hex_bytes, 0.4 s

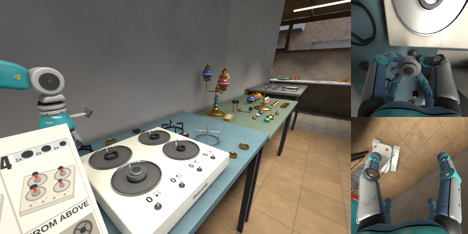R 403 26 66, 0 100 1, 77 1 -64, 126, tips 0 -73 123, 72 0 123, 0 72 123, -72 0 123. L -335 251 399, 0 100 -1, 99 0 11, 39, tips 0 25 122, 27 0 121, 0 -28 122, -26 0 121. Base. Head 10 19. Camera 373, 0 32 95, 100 0 0

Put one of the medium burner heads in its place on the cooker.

8047FE801800800800000800800800800800800800800800800800800A24C0A7EB80080F822CE98008008008008007F38008008008008007F3800800800800800
